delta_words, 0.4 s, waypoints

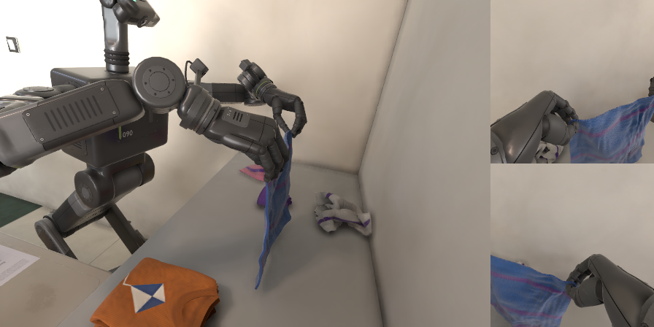R 59 189 439, 41 85 31, 90 -33 -28, 0, tips 17 45 122, 20 58 125, 4 55 124, -12 52 122, -28 53 109. L 134 189 676, 9 77 -63, -90 33 28, 0, tips 16 -44 122, 21 -58 125, 4 -54 124, -13 -52 122, -28 -54 109. Base. Camera 1304, 4 40 92, 100 -9 0

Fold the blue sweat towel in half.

R left 2 down 2 away 1 tipaway 0 open 1t501515493i499487495m500497499r500500500l500500500 L left 2 down 2 away 1 tipaway 0t501487494i499511496m500502499r500500500l500500500 B500500500
